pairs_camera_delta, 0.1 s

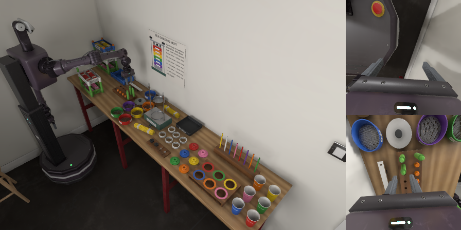R -388 -289 2105, 1 75 66, -74 45 -50, 34. L -1259 110 2470, 0 75 66, -80 -39 45, 110. Base. Camera 2101, 0 -75 -66

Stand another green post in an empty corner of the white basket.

R: position x=+0 y=+2 z=+1 rotation rx=+0.0 ry=-0.4 rz=-0.3 | L: position x=+0 y=+0 z=+0 | base forward=+0 left=+0 turn_left=+0.0
